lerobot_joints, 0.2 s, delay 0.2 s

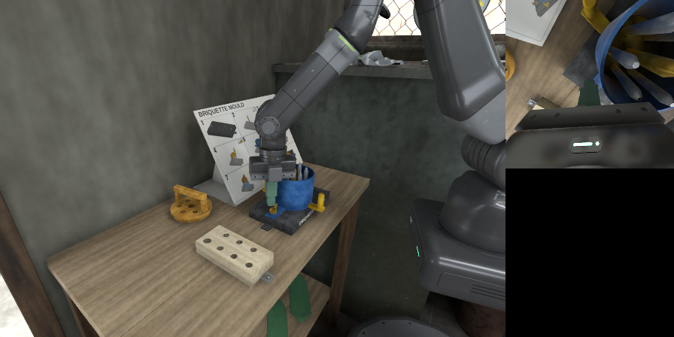R joints -13 44 96 0 40 72, 522 42 58, 0 1 -100, -86 -50 -1, 0. Torso joints 443. Camera 333 614 418, 35 -84 -41, -92 -39 0
{"j1.pos": -13.1, "j2.pos": 43.6, "j3.pos": 95.8, "j4.pos": 0.4, "j5.pos": 40.2, "j6.pos": 72.5, "grip.pos": 0, "t1.pos": 443.1}

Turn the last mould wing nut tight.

{"j1.pos": -16.7, "j2.pos": 41.4, "j3.pos": 101.4, "j4.pos": 0.0, "j5.pos": 37.1, "j6.pos": 76.4, "grip.pos": 0, "t1.pos": 443.1}
